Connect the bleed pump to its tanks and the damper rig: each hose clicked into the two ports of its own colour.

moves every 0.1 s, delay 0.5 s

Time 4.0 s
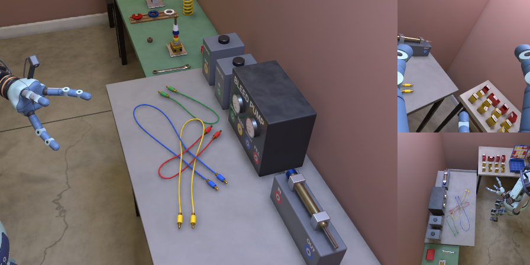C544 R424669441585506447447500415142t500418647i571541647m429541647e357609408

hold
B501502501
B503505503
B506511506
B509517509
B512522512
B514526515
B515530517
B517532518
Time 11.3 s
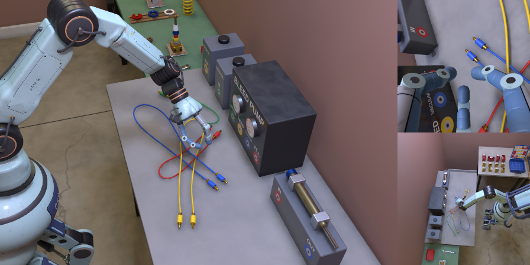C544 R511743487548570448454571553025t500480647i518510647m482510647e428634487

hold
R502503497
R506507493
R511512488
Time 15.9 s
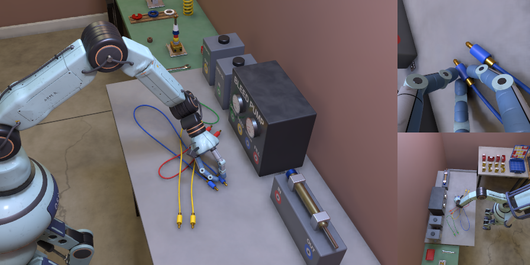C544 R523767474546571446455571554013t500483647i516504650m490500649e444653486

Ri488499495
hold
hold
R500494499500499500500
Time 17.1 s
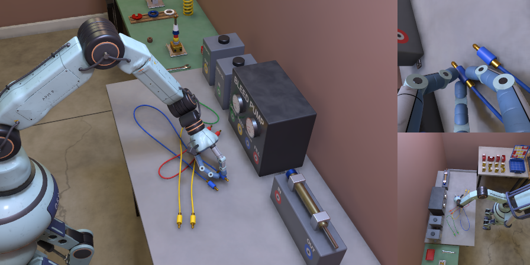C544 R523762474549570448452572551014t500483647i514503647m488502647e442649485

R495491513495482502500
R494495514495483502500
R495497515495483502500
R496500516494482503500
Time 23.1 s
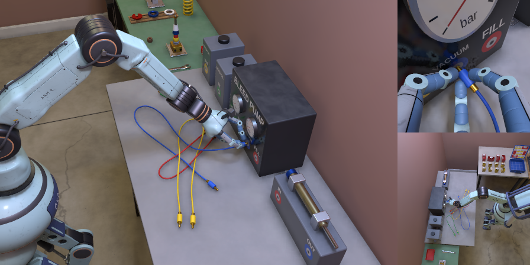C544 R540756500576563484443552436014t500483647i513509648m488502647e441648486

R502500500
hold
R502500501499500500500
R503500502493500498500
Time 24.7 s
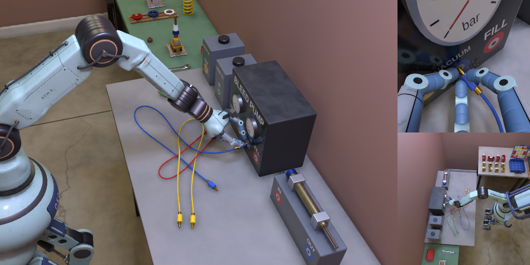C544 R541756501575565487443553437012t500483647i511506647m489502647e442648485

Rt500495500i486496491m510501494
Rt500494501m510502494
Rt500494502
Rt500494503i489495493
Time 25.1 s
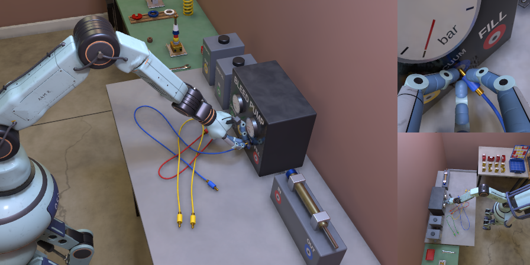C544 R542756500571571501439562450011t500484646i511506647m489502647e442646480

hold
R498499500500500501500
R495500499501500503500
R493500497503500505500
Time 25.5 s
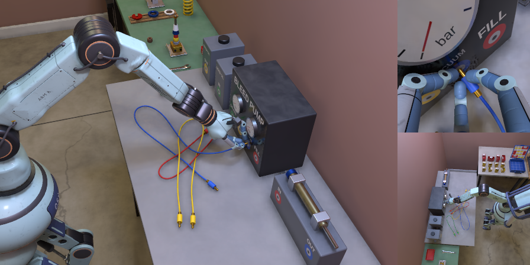C544 R542756500570571502439562450012t500483645i510506645m487502646e442646480

R491500496504500507500t500505499i488496492m511502495
R490500496506500508500t500505498i487496491m510502494
R491501497507499507500t500504499
R493502497508499506500m510501494
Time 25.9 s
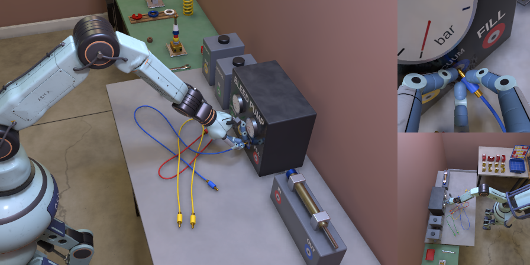C544 R541756500570571502439561450013t500482647i510506645m487502646e441645479

R493504497509499505500m511501493
R493507497509499504500m511500493
R496508498510500502500
R499509498509500499500
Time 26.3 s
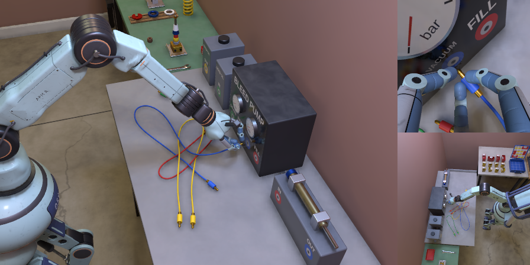C544 R538756499563578506433558454013t500482647i509505644m486502645e440643477

R501509498508501496500
R501509499507502495500
R501510499505502495500
R501510499503502495500
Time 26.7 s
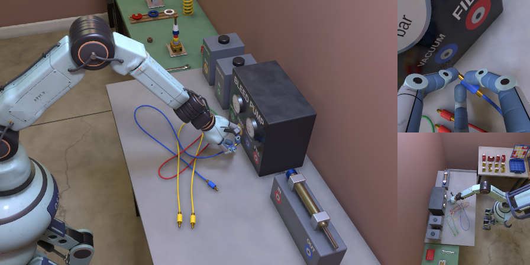C544 R534758498557580517429558461013t500483647i509505643m484503644e440642473

R502509499502502495500
R502508500501502496500
R501507500
hold
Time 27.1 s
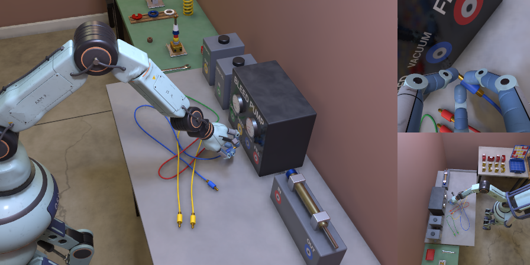C544 R534762498560576526431565469013t500483647i509504643m484503643e443645471

R500501500
hold
hold
hold
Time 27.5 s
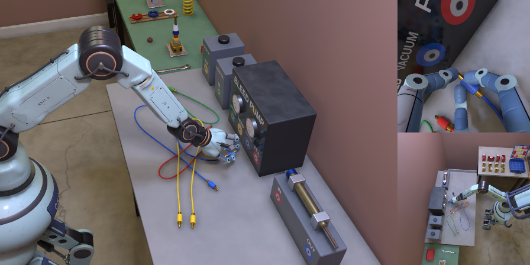C544 R535766497565571527434571473013t500483647i509504643m484503643e445648471

Ri494499497m506500498
Ri499500500m501500500
R497501499t500498500i502501500m498501500
R495502498
R493502498t500497500i504502501m499502501
R494502498i505503502m501503502
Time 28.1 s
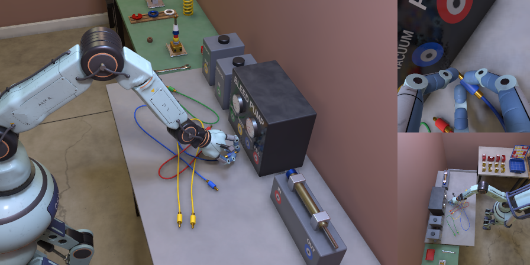C544 R535767497566571526435571474013t500483647i509504643m484503643e446649472

R496502499i506504503m501504503
Rm500503502
hold
Rm500501500
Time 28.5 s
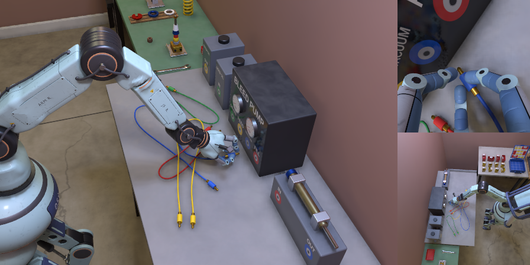C544 R534767497566571527435571474016t500481647i510505643m483504643e445648471

Ri501501501
hold
R500500500500501500500m499501501
R501500501500503500500i501501500
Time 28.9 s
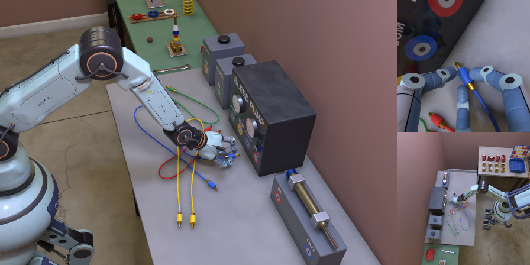C544 R532768497566571527435571474023t500480647i516509646m483508646e445648471

R502500501500505500500
R502501500501506500500m500501500
R502501500501506501500
hold
R501500500
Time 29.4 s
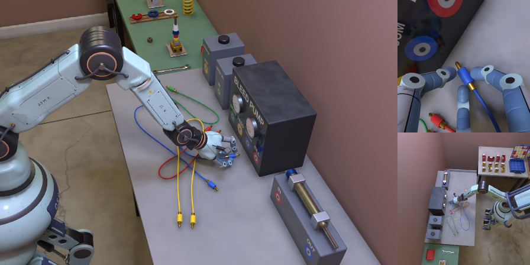C544 R532768497566571526434571474024t500480647i517509647m483509646e445648471

hold
Rm499501500
hold
hold
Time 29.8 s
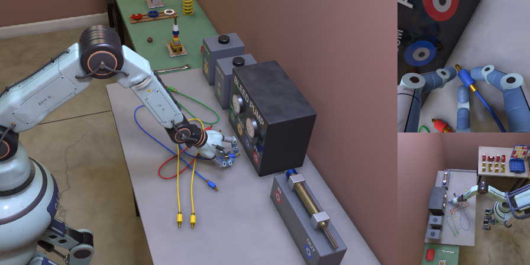C544 R533768497567571521432571480024t500480647i517510646m483509646e445648473

R500501500m499501500
R500501500501500500500i501501501
hold
R500501500m500501501
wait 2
Rt500503500i482490494m518490494
Ri479489491m523487487
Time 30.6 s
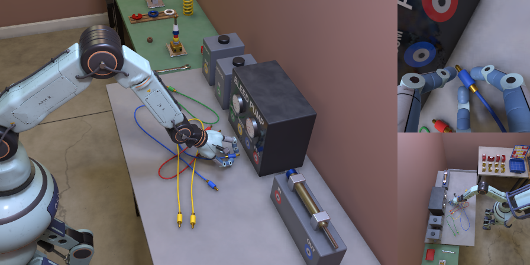C544 R533768497567571522432571481024t500480647i517509646m482510646e445648473

Ri482491491
Ri484497492m519496489
Rt500502499i483499492m518499491
Rt500503499m517499491
Rt500503499
Rt500504499
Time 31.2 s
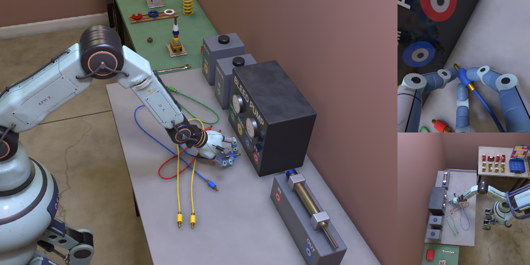C544 R533768497567571522432571481014t500482647i513503646m487503645e445648473

hold
hold
R500493500500501499500
R499485500502501499500
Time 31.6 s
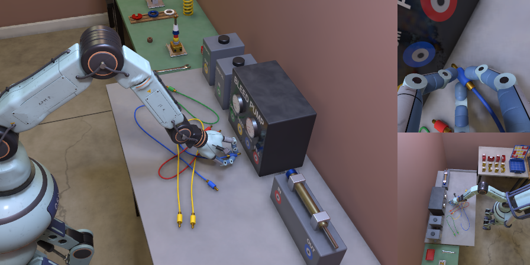C544 R533768497567571522432571481014t500482647i514502646m488502644e445648473

R498472499506500498500
R496463498509500498500
R489464496511500500500
R482472494512500503500
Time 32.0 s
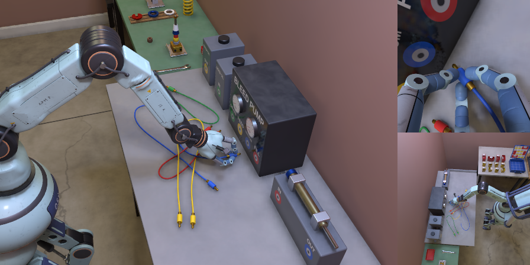C544 R533768497567571522432571481013t500484646i514503646m488503644e445648473

R481490493512500506500
R487507494511500508500
R504516500509499507500
R520515505507498504500
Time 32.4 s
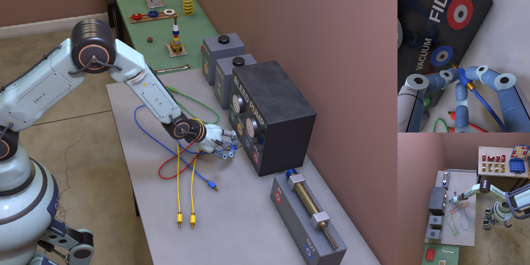C544 R532757496569567526434574487013t500484646i514503646m488503644e440641471

R521512506
R514507504502499500500
R506503502
hold
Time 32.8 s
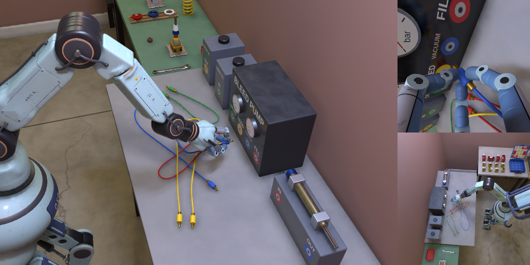C544 R525751494565567537428570500013t500484646i514503646m488503644e436636466

hold
R505501501500499499500
R510502502500498499500
R511502502500498499500
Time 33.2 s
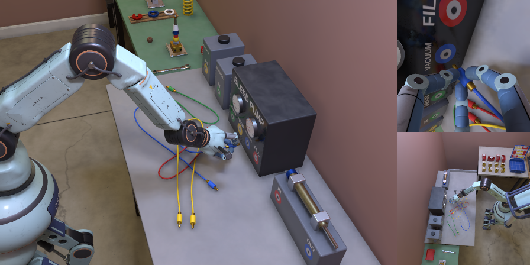C544 R532757496562566543426567503013t500484646i514503646m488503644e442643465

R509501502
R508500502500499500500
R507500502
R507500502
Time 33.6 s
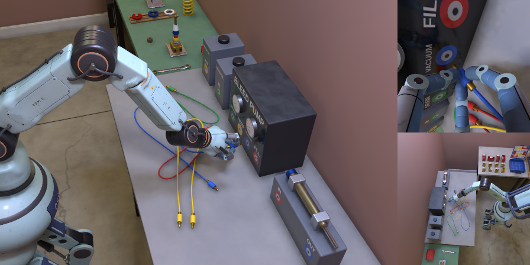C544 R534757496562565544426568503013t500484646i514503646m488503644e443644465

R507499502502500500500
R507499501508500502500t500498501
R507500501514500504500t500496501
R507501500517500505500t500494501i483496491
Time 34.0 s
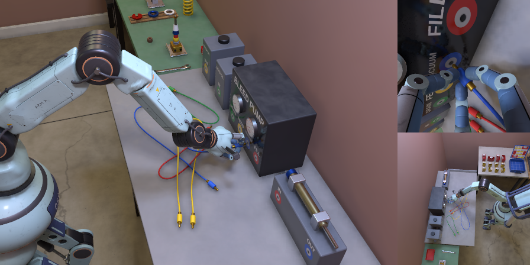C544 R538758497561565545427568501013t500484646i514503646m488503644e445647465

R506501500517500505500i482495491m516495491
R504501500511500503500t500501500
R503499500504500500500t500503500
R502499502494500497500
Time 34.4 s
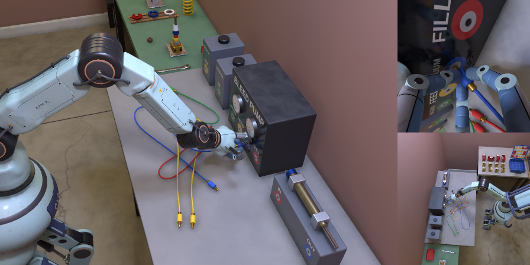C544 R540757498560564548426567504013t500485646i514505646m488505644e447649464

R502499503486500495500
R502499504483500494500
R502499504483500495500
R502499503489500497500
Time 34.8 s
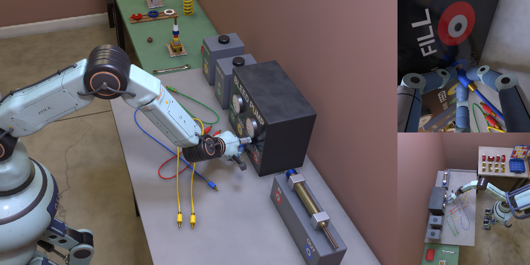C544 R541757498557556561422560518016t500480647i514505646m488505644e450654460

Rt500499499
Rt500498499
Rt500497499m516497492
Rt500497500i486496493m512497494
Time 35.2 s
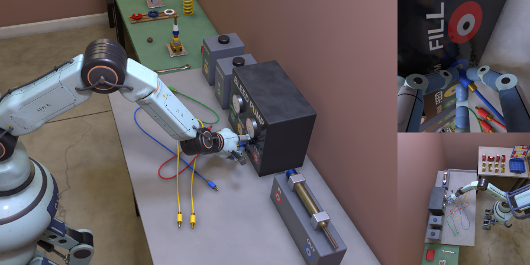C544 R541757498560562552425566508014t500483647i514505646m488504644e448650463

R502500501t500499500i495499498m504499498
R500500500t500499501i501501500m499501500
R499500500t500497501i502502500m498502500
R498500500
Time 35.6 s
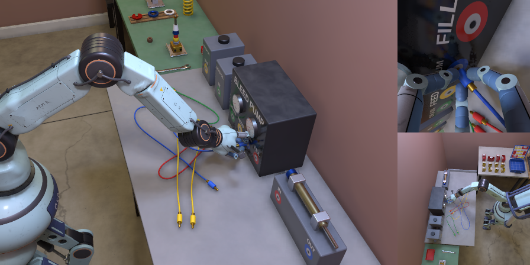C544 R541757498561565546427568501013t500484646i514505646m488503644e447649465

R497500499
R496500499
R494501498500502500500
R492502498500503500500
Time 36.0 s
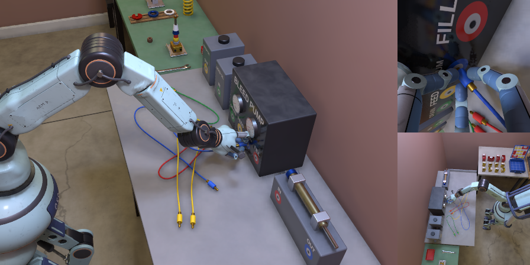C544 R541757498562564546427569502015t500483645i515506647m487504644e447648465

R493501498500503500500i502501500m500500501
R495501498i501502500m499502502
Rt500499500i501502500m498504502
hold
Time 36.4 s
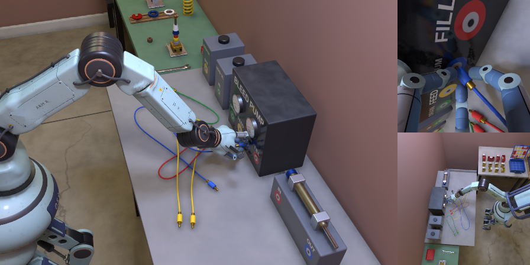C544 R540757498561565546427568501019t500481646i516507646m485505644e446648465

R500500500m498503501
Ri500501500
Rt500499500i491496500m510495500
Ri483491495m516491495
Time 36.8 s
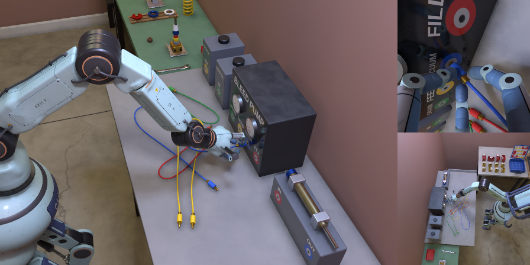C544 R537758497563564543427568504020t500481646i517508646m485506645e445646465

hold
hold
hold
hold
hold
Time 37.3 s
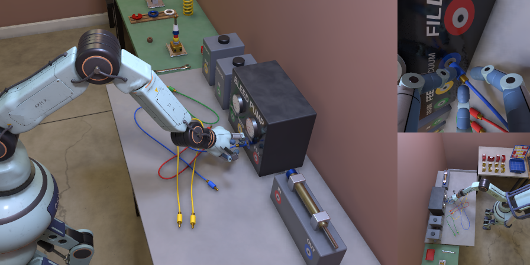C544 R537758497563565543427568504022t500480646i516509647m485509647e445646465

hold
hold
hold
R503500501
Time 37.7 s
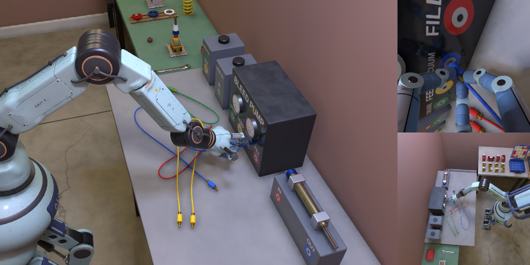C544 R537758497563565543427568504010t500479646i508503645m491503645e445646465

R506500502
R508500503
R509500503
R510500503500500499500m510496495
R511500504i491493494m515492492
R512500504i486487490
R512500504i482483486
R513499504i483481486
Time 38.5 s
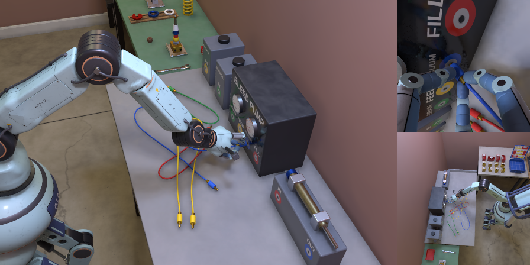C544 R538758497563565543427568504010t500479646i507504645m491504645e445647465

R514499505i483480485
R512499504i483479484
Ri483478483
hold
